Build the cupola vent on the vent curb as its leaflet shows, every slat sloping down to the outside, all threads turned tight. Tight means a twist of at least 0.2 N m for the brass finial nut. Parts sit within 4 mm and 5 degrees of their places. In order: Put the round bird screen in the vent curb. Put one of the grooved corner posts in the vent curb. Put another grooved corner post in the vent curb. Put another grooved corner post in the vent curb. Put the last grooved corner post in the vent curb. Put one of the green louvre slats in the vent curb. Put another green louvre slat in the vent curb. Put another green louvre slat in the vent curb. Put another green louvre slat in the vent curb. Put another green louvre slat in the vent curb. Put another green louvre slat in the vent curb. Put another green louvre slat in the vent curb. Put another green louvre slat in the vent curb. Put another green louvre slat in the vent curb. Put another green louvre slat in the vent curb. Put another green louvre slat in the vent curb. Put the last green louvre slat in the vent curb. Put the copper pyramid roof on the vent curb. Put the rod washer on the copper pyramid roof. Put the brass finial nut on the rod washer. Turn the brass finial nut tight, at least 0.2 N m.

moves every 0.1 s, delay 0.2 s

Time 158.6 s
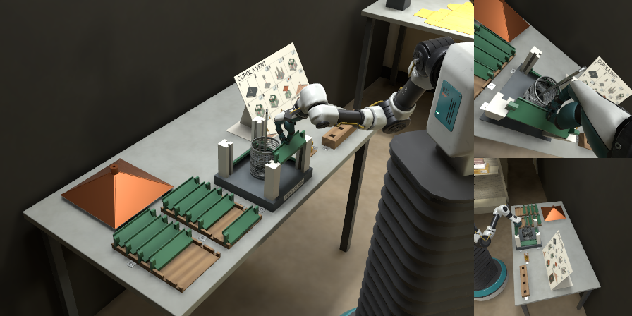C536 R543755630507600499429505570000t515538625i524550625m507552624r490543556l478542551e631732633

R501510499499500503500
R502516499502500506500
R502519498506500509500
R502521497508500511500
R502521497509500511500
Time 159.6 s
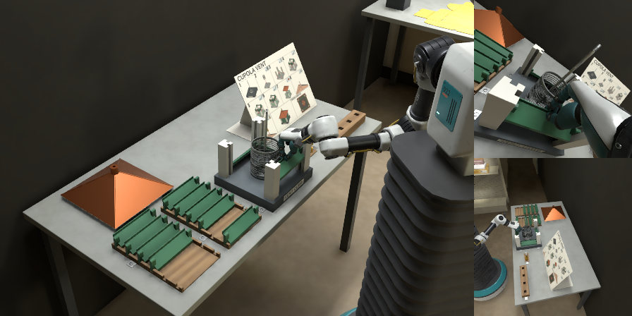C536 R543773629484598513430480569000t515538625i524550626m507553625r490543556l478542551e646738620

R499528499
R499519499
R499510499
R499503499
R499502499
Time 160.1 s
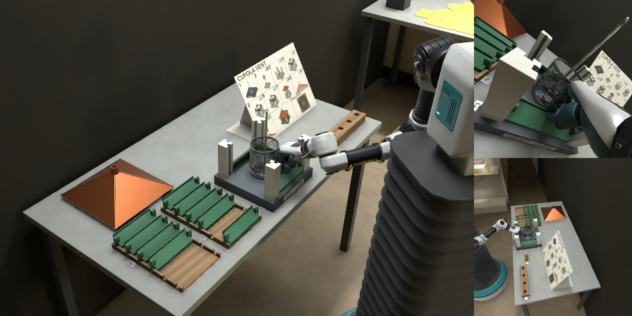C536 R544786629484598514431479569000t515538624i524550626m507553625r490543556l478542551e648740615

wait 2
Rt503510497m499494497
Rt501503499i500499500m500498499
R500501499t500499500i500501501m500501500
Rt500497500i500504501m500503500
R500501499500500500500t500495500i500505501m500505500
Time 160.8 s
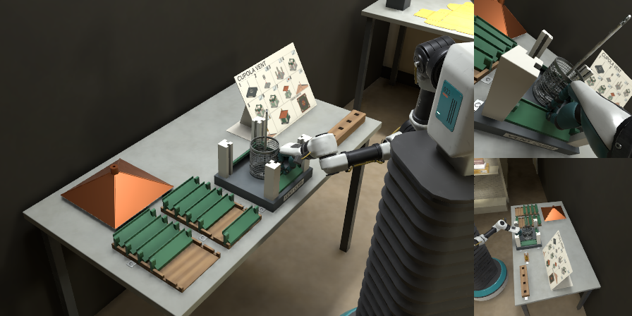C536 R544786629484598514431478569000t515538624i524551626m507553625r490543556l478542551e648740615

Rt500491500i499509499m500509500r500498504l500498504
Rt500491500i500512498m500510500r500499503l500499503
Rt500496500i500513499m499510500r500498507l501498506
Rt500502500i500505500m499508501r500500504
Ri500499501r500500504l500500503
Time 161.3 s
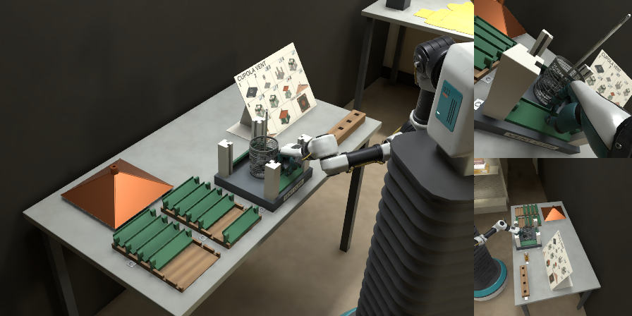C536 R544787629483597514431478569017t515529624i523560625m507560624r490542559l478540554e649740615

Rr500500502l500500502
Rr500500502l500500502
Rt500501500m501501501
R500498499r500499501
R501498498m501500501r500499501l500500501
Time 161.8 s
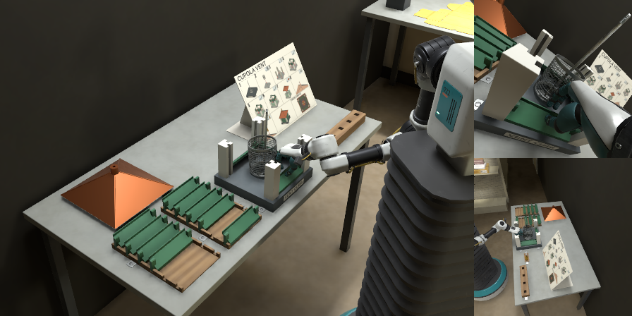C536 R544787629483597514431478569017t515532624i524561626m506565625r490541564l479539558e649740615

R501495498m500499500
R502490497m500498500r500500501
R502481498m500498499r500500501
R501474498m500498499
R500468499m500498500
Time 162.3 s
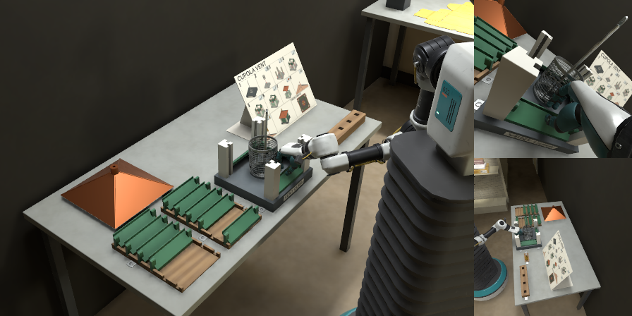C536 R544784629484598514431478569016t515532624i524561626m506564626r490541566l478539560e650739615

R499464499499500499500
R498460499498500496500m500499500
R496459498496499494500
R488463494493498492500
R478470489491497492500
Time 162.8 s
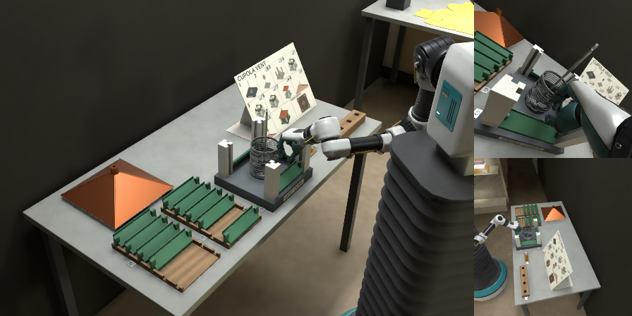C536 R545769629485598513430481569014t515532624i524561626m506562626r490540566l478539560e647738620

R465482481490494493500
R454494473490492495500
R447502469491491497500
R446506467492490498500
R447511469495488499500
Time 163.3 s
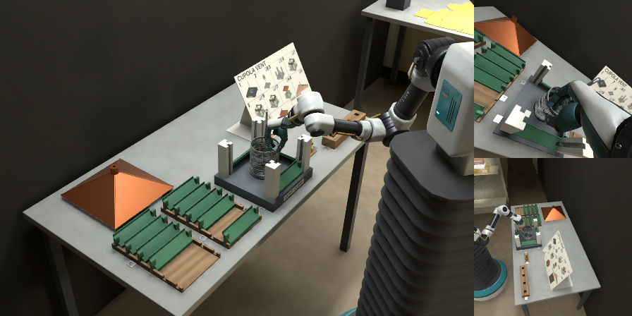C536 R529758619498600495422502563014t515532624i524561626m506561625r490540566l478539560e621738616

R448517471498486501500
R450525474500485503500
R452531476500484504500
R457533478500484504500
R463531480500486505500
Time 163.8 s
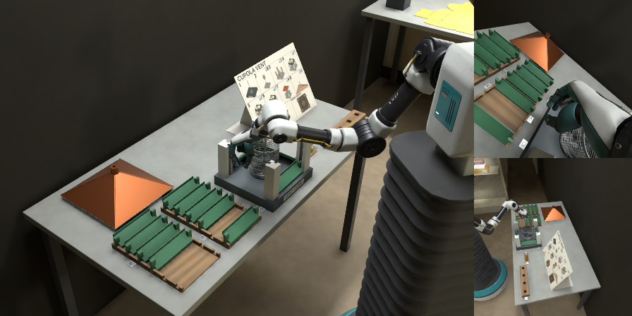C536 R501767604501599488410505543014t515532624i524561626m506561625r490540566l478539560e600733601

R473524484499490505500
R483516489499493504500
R492508495
hold
hold
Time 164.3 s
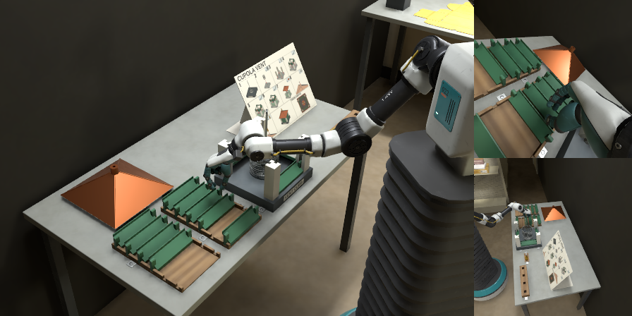C536 R486779596498599487403501524014t515532624i524561626m506561625r490540566l478539560e591728595

hold
hold
hold
R502498500
hold
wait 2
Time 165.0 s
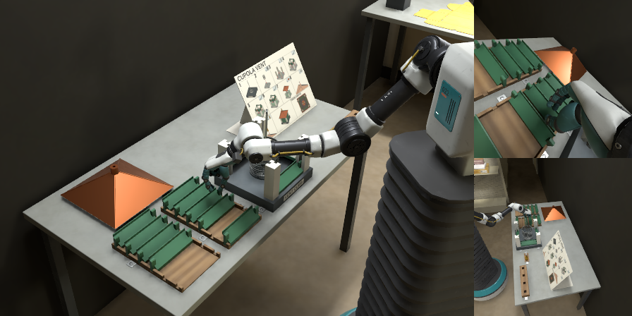C536 R485780596497599487403500524014t515532624i524561626m506561625r490540566l478539560e591728595

B501502499
B505506497
B511512493
B517519489
B523525486
B528531482
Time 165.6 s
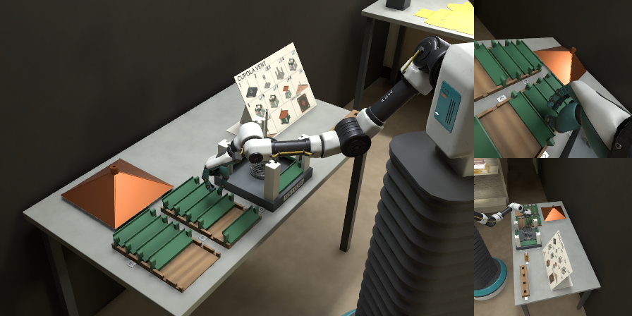C536 R485780596497599486403500525014t515532624i524561626m506561625r490540566l478539560e590728593

B533535479
B538541476
B541544475
B544547473
R500499499 B546549471
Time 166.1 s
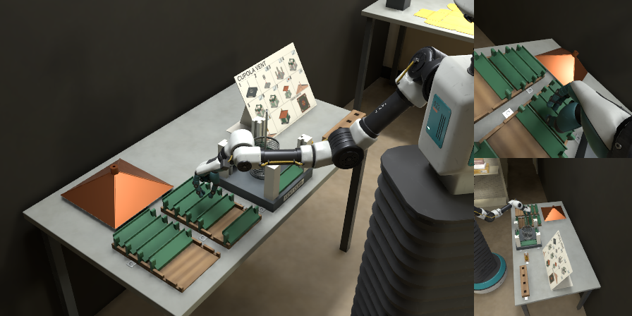C536 R475780585496599487405500532014t515532624i524561626m506561625r490540566l478539560e579728572

B547551470
B549553469
B550553469
B548551470
B546549471
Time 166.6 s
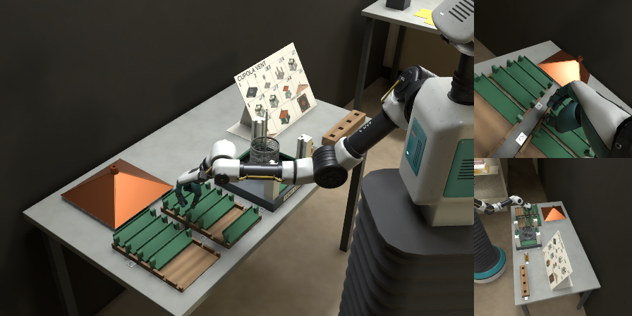C536 R463780574494599487409500542014t515532624i524561626m506561625r490540566l478539560e566728553

B544547473
B541544475
B537540476
B533535479
B528531482
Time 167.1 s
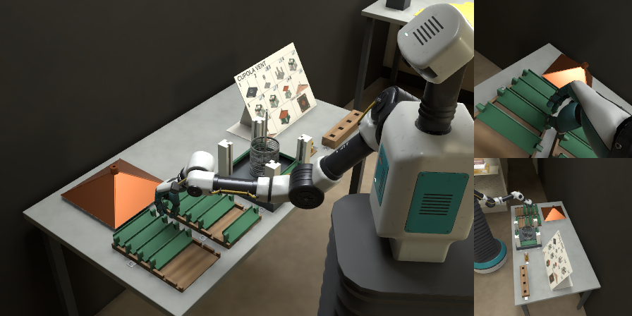C536 R447780564493599488414500551014t515532624i524561626m506561625r490540566l478539560e548728532

B522525486
B518519489
B512513492
B506507496
hold
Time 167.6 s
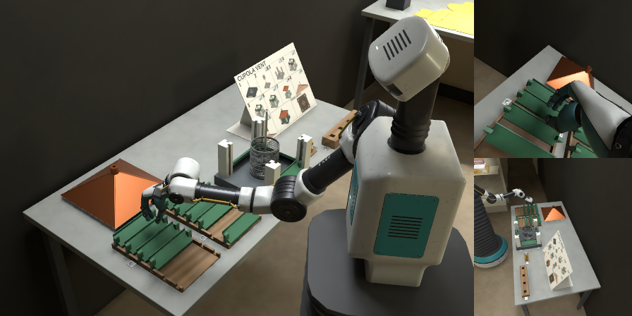C536 R438780558492599489417500556014t515532624i524561626m506561625r490540566l478539560e536728520

hold
hold
hold
hold
R502501495
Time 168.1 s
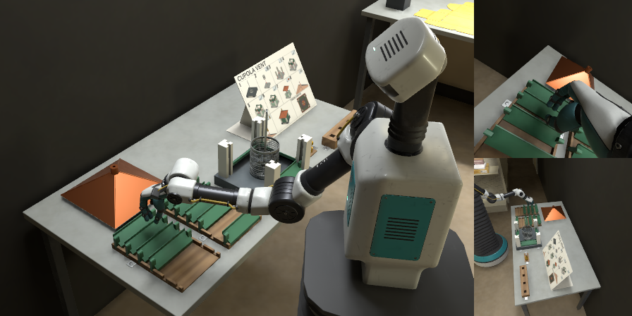C536 R438780558492599489418500557014t515532624i524561626m506561625r490540566l478539560e536728520

R505504493
R506510493
R505514494
R504514495
R502509497
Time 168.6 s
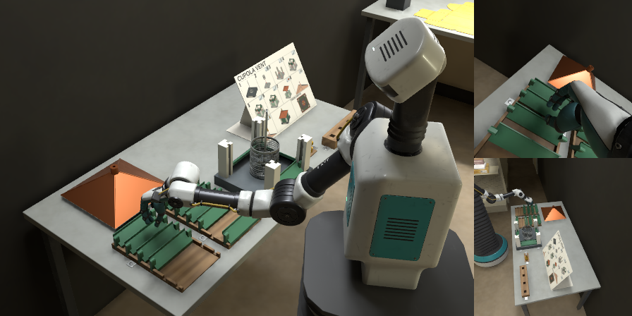C536 R439783556492599489418500557014t515532624i524561626m506561625r490540566l478539560e537729518

R501504499
hold
hold
R501498499
hold
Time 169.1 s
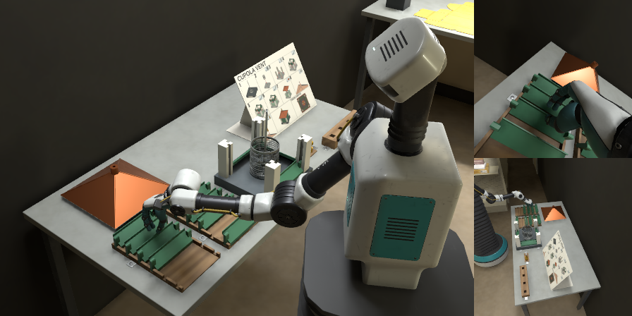C536 R439787555492599489418500557014t515532624i524561626m506561625r490540566l478539560e537730517

hold
R500503499
R500507499500499500500
R500511499
R500512500
R501511499
R501507499
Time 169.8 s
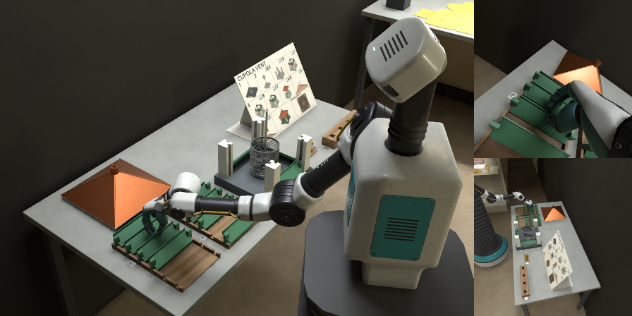C536 R439792555493599488417501556014t515532624i524561626m506561625r490540566l478539560e536729517

R501503499
hold
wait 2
Rt500505500i500494500m500495500
hold
Rt500505500i500493499m500495500
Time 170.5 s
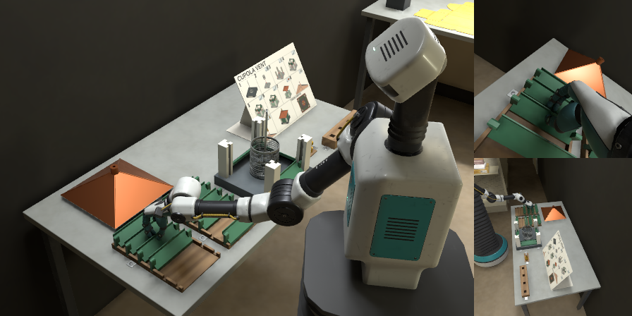C536 R439795555493599488417500556014t515532624i524561626m506561625r490540566l478539560e535728517

Rt500505500i500493499m500495500
Rt500504500m500495500
Rt500499500i500499500m500495500
Rt500504498i499498499m500500499
Rt501509497i499496498m500499498r500500498l501500498
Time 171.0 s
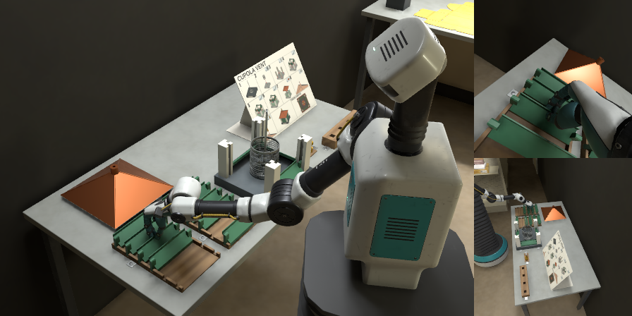C536 R439795555493599489417500556001t515538625i524553626m506553626r490540566l478539560e535728517

Rt501513496i498494498m499498498r500500497
Rm499496498l501500497
R501496499r500500497
R501492499i499493497r500500497l501500497
R501485499m500496498
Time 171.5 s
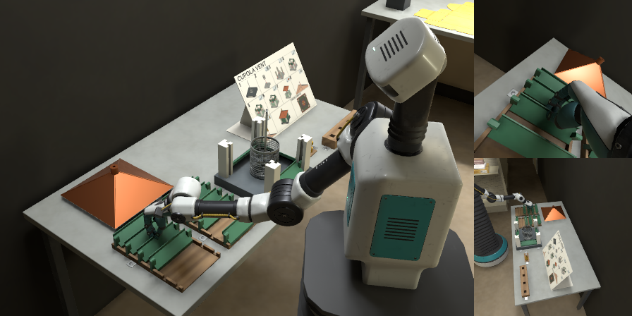C536 R439795555493599488417500556000t515540624i523553626m506553625r490540563l479539557e535728517

R501477499r500500497l500500498
R500474499r500500497l500500498
R500476499
R501484499r500501497l500501498
R501491499
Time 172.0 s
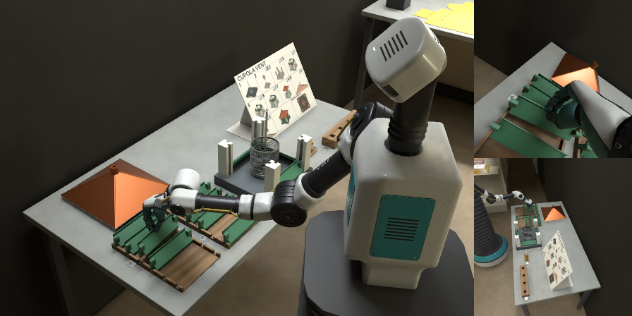C536 R439785555492599489417500556000t515539624i524552625m506553625r490540559l479539554e537730518

hold
Rr499501499l500501499
hold
R502498500
R506496506500504500500r500502499l500501499
R513493513499508499500
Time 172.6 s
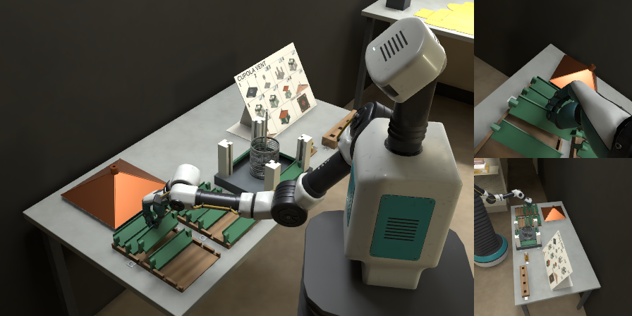C536 R439784555493599489417500556000t515539624i524552625m506553625r490542557l478541552e538730518

R524487525498514497500
R533482535498519496500
R540478541498523495500
R543476543498525495500
R544474543498526496500
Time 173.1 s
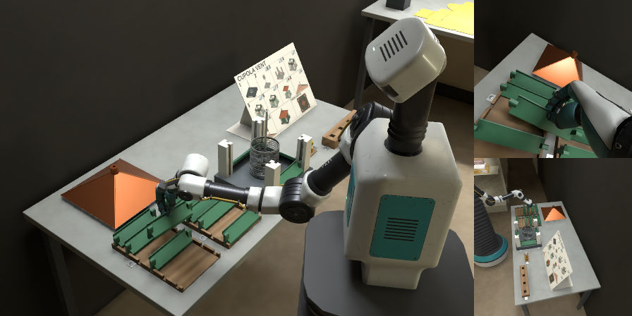C536 R450779567494599487432505573000t515539624i524552625m506553625r490543556l478542551e543731523

R545474542499526497500
R545474541499527497500
R546474540499527497500
R546473540499528498500
R546473539499528498500
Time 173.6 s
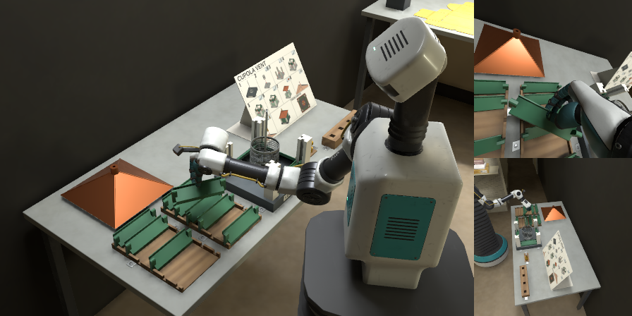C536 R475765592493599488478511597000t515539624i524552625m506553625r490543556l478542551e558728542

R547472539499529498500
R547471539499530497500
R547471538500530497500
R547472537501530498500
R543476533501529498500
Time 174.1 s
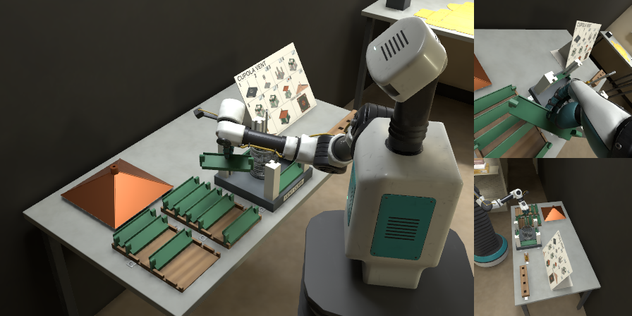C536 R497753610491599490524512596000t515539624i524552625m506553625r490543556l478542551e568719558

R538482528501525498500
R526495519501518498500
R515505510501510498500
R506510502500504499500
R502507500
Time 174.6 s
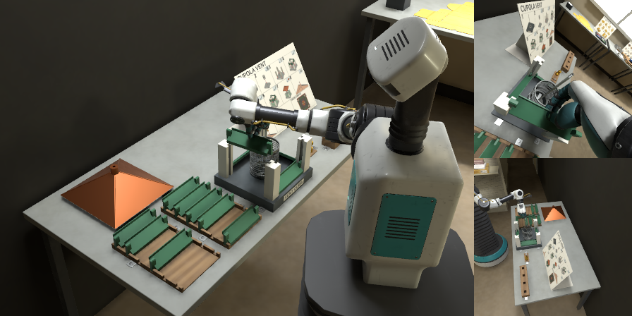C536 R515747625491599496563509577000t515539624i524552625m506553625r490543556l478542551e577704570

R501504499
hold
hold
hold
R498500500500501500500
R496502500499501500500
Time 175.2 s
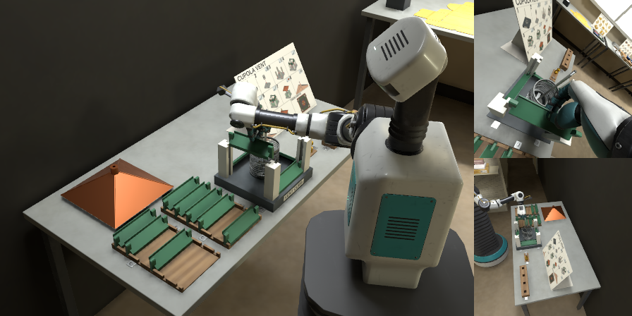C536 R516750626491600496563509577000t515539624i524552625m506553625r490543556l478542551e577706569

R496505499
R498506499
R498505500
R498502501
R499502500501500502500
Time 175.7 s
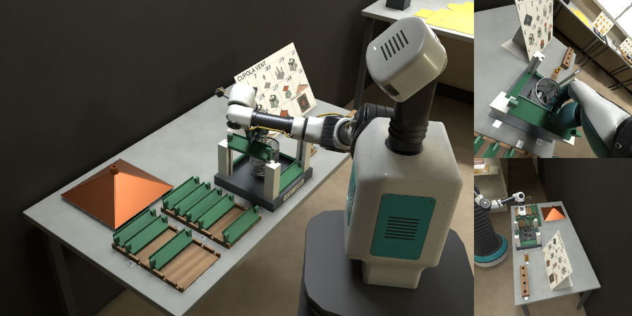C536 R515752626491599495564509576000t515539624i524552625m506553625r490543556l478542551e573708567

R501503498502500503500
R502503497503500504500
R503503497503500504500
R503501498
R502500498
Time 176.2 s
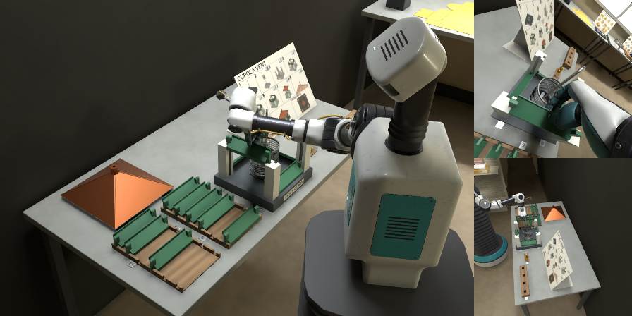C536 R514755626487599498564510577000t515539624i524552625m506553625r490543556l478542551e575709567

R501499498
hold
Rt502511496i498494498m500497499
hold
hold
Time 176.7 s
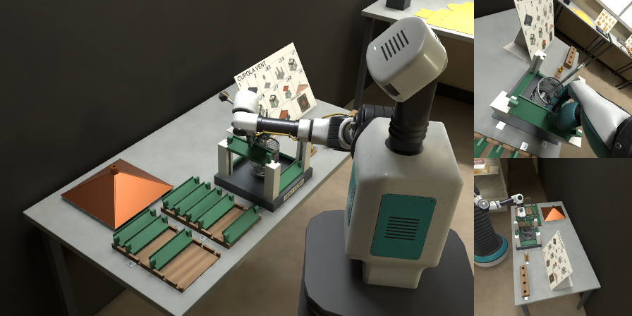C536 R515756626485599499563510577000t515539624i524552625m506553625r490543556l478542551e578708568

R500503499
R500508498501500499500
R499513498504501497500
R499515498508501495500
R499516497510500493500
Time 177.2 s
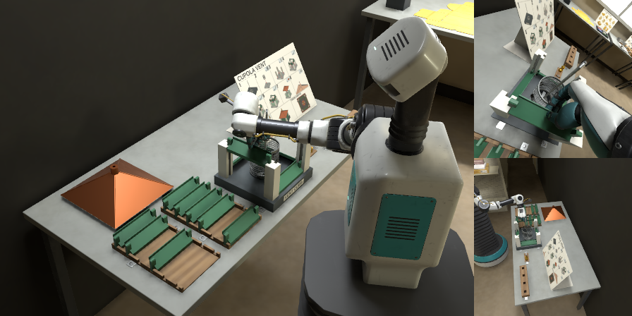C536 R515758626486599500563509577000t515540624i523553625m506554625r490543556l478542551e577710566

R499516497511500492500
R498516497511500492500
R498517497511500493500
R499519497508500494500
R500522498506500496500
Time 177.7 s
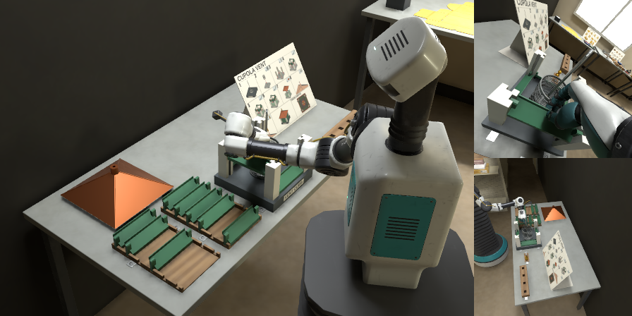C536 R514768626499599517564487576000t515540624i524553626m506554625r490543556l478542551e567723553

R501525499
R501526499
R501525499501500500500
R501522500
R501516500
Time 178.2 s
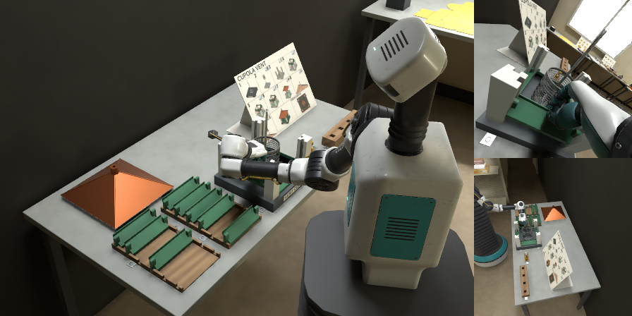C536 R514780625504597524563479575000t515540624i524553626m506554626r490543556l478542551e560726546

R501507500
R501502500
hold
hold
R501500499t501507498i499494498
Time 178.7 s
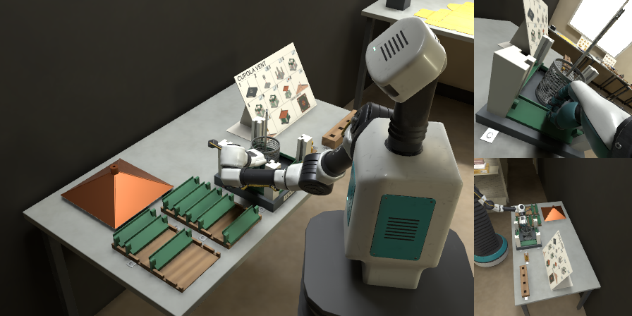C536 R514786625504597524563479575000t515540624i524553626m506554626r490543556l478542551e558726545

Rt500503499i500498499m500499499
R500500498t500499500i500501500m500501500
R500499497t500497500i500503500m500503500
R499495496t500494500i500505500m500505500
R499489496t500491500i500508499m500507499r500498504l500498504
R499479497t500494500i500505499m500507499r500499503l500499503
R500470498t500497501m500504500r500498507l501498506
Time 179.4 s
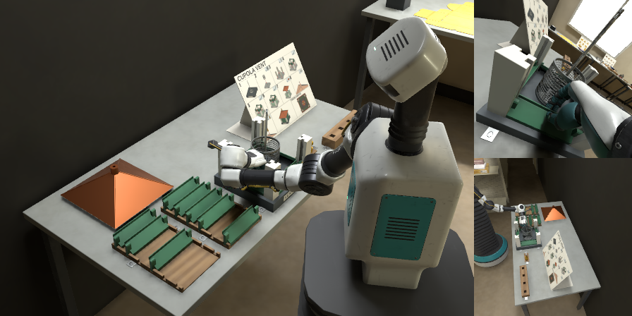C536 R514786625504597524563479575005t515537624i524557626m506557626r490543556l478542551e558727545

R501464499499500500500r500500504l500500503
R501461500498500501500r500500504l500500503
R500458500495499503500t500501500r500500502l500500502
R498458497492498505500m500499500r500500502
R490466489490492505500m500498500
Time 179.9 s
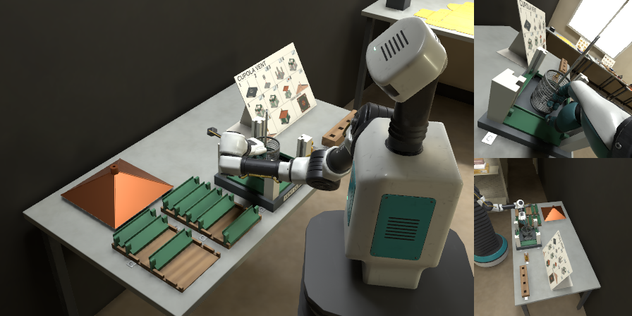C536 R513772624503597523563480575016t515532625i524562625m506563625r490541563l478540557e564725549

R481479479490486503500r500500502l501500501
R470495468491479500500r500499501
R462508459493473498500r500499501
R457514453495470497500r500499501l500499501
R457515452496469498500
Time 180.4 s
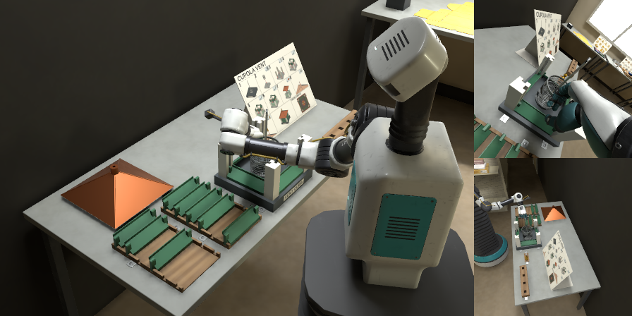C536 R504760614495600506544497590014t515532625i524562625m506561626r490541565l479540559e568723552

R457514452497470499500
R459514452498470499500
R459514451499470499500
R459514450499470499500
R460513450500471500500
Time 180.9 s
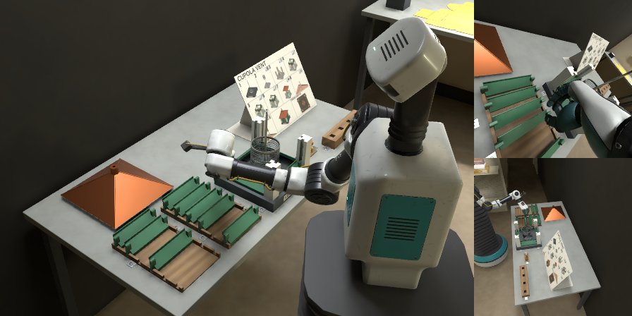C536 R481768589498600498490502600014t515532625i524562625m506561625r490540566l479539560e559733534

R460513450500471500500
R461513448500471500500
R461512449501472501500
R466514453502475501500
R471515459502478501500
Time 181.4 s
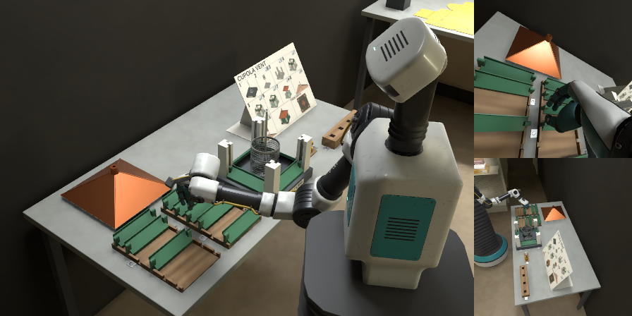C536 R460776563501600498441502581014t515532625i524562625m506561625r490540566l479539560e549736516

R480517471501485501500
R489518483500492501500
R497516493500496501500
R500510498
R502504500
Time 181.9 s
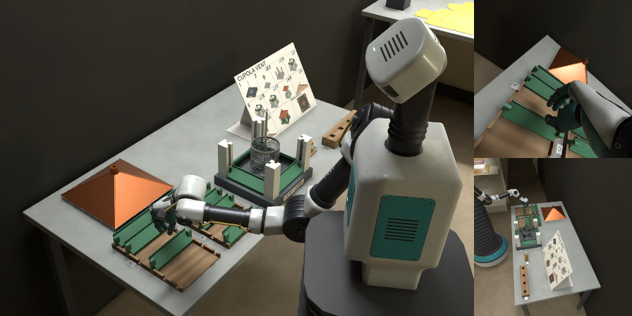C536 R449784548501600500421500562014t515532625i524562625m506561625r490540566l479539560e544735509

R501501500
R501499499
hold
hold
hold
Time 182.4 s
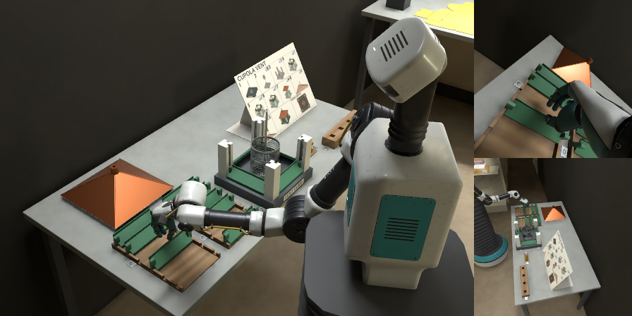C536 R448787548500600500420500560014t515532625i524562625m506561625r490540566l479539560e544735509

R502502498
R503507497
R503511497
R502513498500501500500
R502512498
R501508499
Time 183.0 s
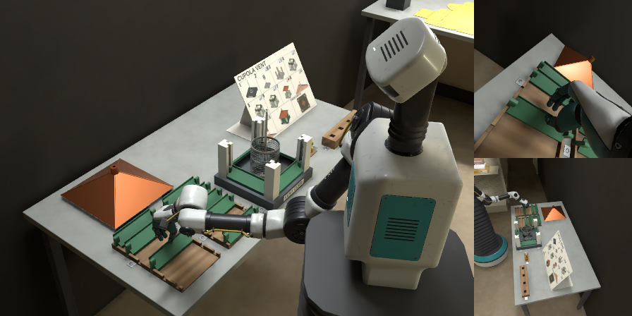C536 R449792547500600500421500561014t515532625i524562625m506561625r490540566l479539560e545735508

hold
R500499499
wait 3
Rt500506500i500496501m500495500
hold
Ri500495500m500494500
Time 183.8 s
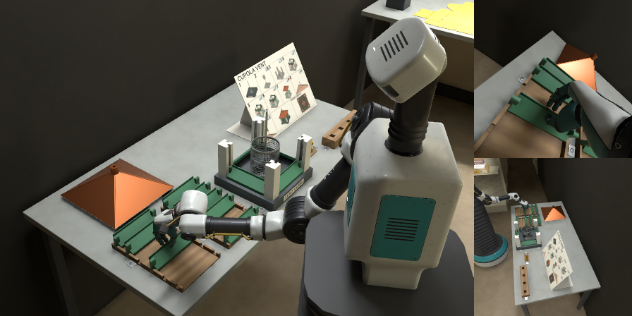C536 R449795547500600500421500561014t515532625i524562625m506561626r490540566l479539560e544735508

Rt500505500i500493500m500494500
Rt500505500i500493500m500494500
Rt500505500i500494500m500498500
Rt501505498i499498498m500498498r500500499
Rt501509496i498497497m499496496r500500497l500501498
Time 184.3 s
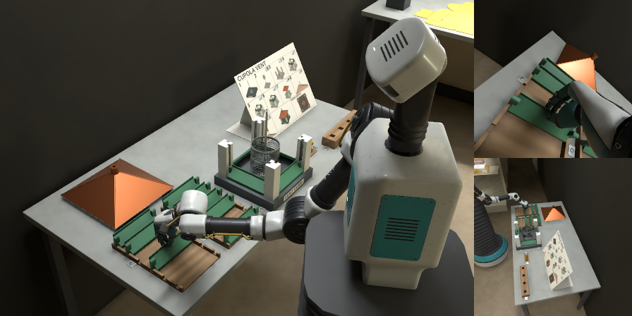C536 R449795547500600500421500561000t515539625i524554626m506554626r490540566l479539560e544735508

Rt501512495i498496497m499494496l501500497
Rr500500497l501501497
R501496499i499495498r500500497l501501498
R501492499m500493497r500500497l501500498
R500485499r500500497l500500498
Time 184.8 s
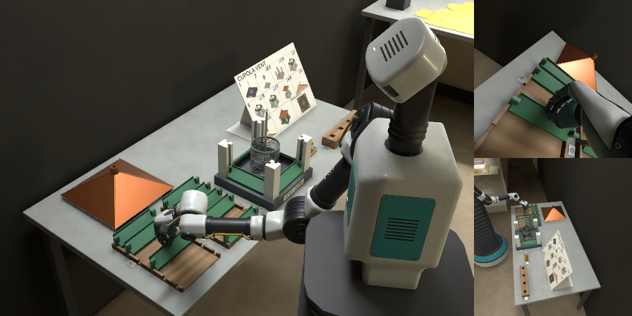C536 R449795547500600500421500561000t515540624i524554625m506554625r490540563l479540557e544735508

R500478499
R501475499r500500497l500500498
R501477500
R501483500m499494498r500501498l500501498
hold
